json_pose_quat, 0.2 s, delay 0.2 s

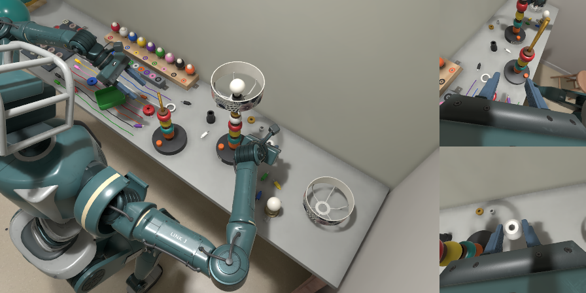R 512 -399 108, 72 4 -69, 6 -100 1, 38. L 380 43 205, 19 -68 -71, -96 -27 0, 53. Base. Camera -42 -616 1026, 42 32 -85, 60 -80 -1
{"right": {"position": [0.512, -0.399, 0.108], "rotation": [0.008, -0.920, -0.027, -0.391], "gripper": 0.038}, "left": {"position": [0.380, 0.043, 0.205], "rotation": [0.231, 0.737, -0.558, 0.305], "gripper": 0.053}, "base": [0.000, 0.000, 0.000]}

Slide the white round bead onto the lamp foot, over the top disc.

{"right": {"position": [0.436, -0.349, 0.164], "rotation": [0.071, -0.902, -0.167, -0.391], "gripper": 0.032}, "left": {"position": [0.409, 0.124, 0.176], "rotation": [0.182, 0.813, -0.440, 0.336]}}
